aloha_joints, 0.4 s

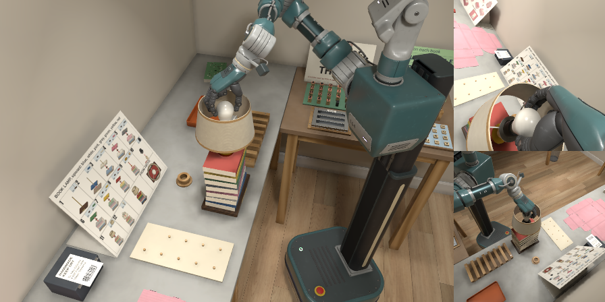R joints 136 48 -113 119 88 -73 71, 496 -116 400, -1 2 -100, 100 -2 -1, 50, tips 16 14 124, 24 78 125, 7 80 126, -10 42 58, -22 41 53. Torso joints 713. Base. Camera 690 728 1054, -16 -70 -69, -97 24 -1
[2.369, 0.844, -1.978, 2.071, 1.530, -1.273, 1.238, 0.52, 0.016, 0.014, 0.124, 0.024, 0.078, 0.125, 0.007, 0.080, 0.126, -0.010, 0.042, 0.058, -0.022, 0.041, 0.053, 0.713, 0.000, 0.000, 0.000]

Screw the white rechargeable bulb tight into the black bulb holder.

[2.419, 0.508, -2.087, 1.902, 1.702, -1.671, 2.096, 0.36, 0.016, 0.021, 0.123, 0.023, 0.075, 0.125, 0.006, 0.073, 0.124, -0.010, 0.042, 0.059, -0.021, 0.041, 0.053, 0.713, 0.000, 0.000, 0.000]
